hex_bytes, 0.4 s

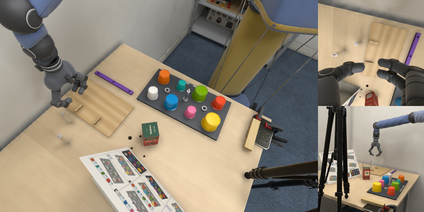R -304 603 373, 0 100 1, 41 -1 91, 30, tips 0 -27 159, 15 25 160, -15 26 161. Base. Camera 783, 6 87 49, 100 -7 0

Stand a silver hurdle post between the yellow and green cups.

8008008008008008006D280061F8F6800A068F28009FE8F1800800800
